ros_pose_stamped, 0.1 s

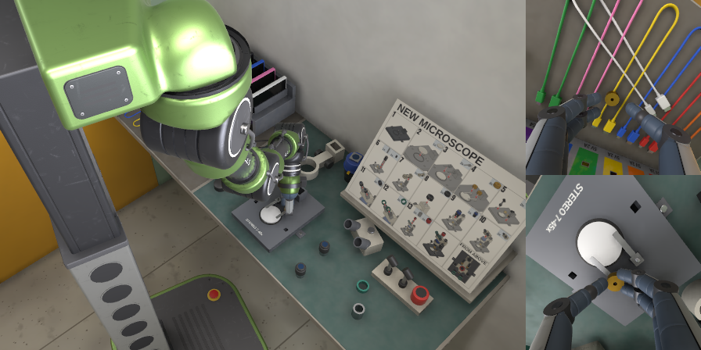R 392 49 768, 1 1 -100, 45 89 1, 14, tips 0 -16 144, 12 13 145, -12 16 146. L 255 641 770, 0 0 -100, -60 80 0, 33, tips 0 26 146, 12 -24 146, -12 -25 147. Base. Camera -59 -692 1991, 28 56 -78, 89 -45 0
right_pose: {position: {x: 0.3920, y: 0.0487, z: 0.7677}, orientation: {x: 0.230, y: 0.973, z: 0.005, w: 0.002}}
right_gripper: {position: 0.0135}
right_thumb: {thumb_x: 0.0000, thumb_y: -0.0158, thumb_z: 0.1441}
right_index: {index_x: 0.0115, index_y: 0.0134, index_z: 0.1451}
right_middle: {middle_x: -0.0115, middle_y: 0.0163, middle_z: 0.1464}
left_pose: {position: {x: 0.2548, y: 0.6415, z: 0.7703}, orientation: {x: 0.316, y: -0.949, z: 0.002, w: 0.000}}
left_gripper: {position: 0.0333}
left_thumb: {thumb_x: 0.0000, thumb_y: 0.0259, thumb_z: 0.1456}
left_index: {index_x: 0.0115, index_y: -0.0243, index_z: 0.1464}
left_middle: {middle_x: -0.0115, middle_y: -0.0246, middle_z: 0.1470}
base: {forward: 0.0000, left: 0.0000, turn_left: 0.000}

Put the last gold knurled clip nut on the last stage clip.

right_pose: {position: {x: 0.3912, y: 0.0484, z: 0.7688}, orientation: {x: 0.508, y: 0.861, z: 0.004, w: -0.001}}
right_gripper: {position: 0.0000}
right_thumb: {thumb_x: 0.0000, thumb_y: -0.0060, thumb_z: 0.1401}
right_index: {index_x: 0.0115, index_y: 0.0083, index_z: 0.1431}
right_middle: {middle_x: -0.0115, middle_y: 0.0061, middle_z: 0.1424}
left_pose: {position: {x: 0.2545, y: 0.6414, z: 0.7703}, orientation: {x: 0.316, y: -0.949, z: 0.002, w: 0.000}}
left_index: {index_x: 0.0115, index_y: -0.0245, index_z: 0.1463}
left_middle: {middle_x: -0.0115, middle_y: -0.0247, middle_z: 0.1469}
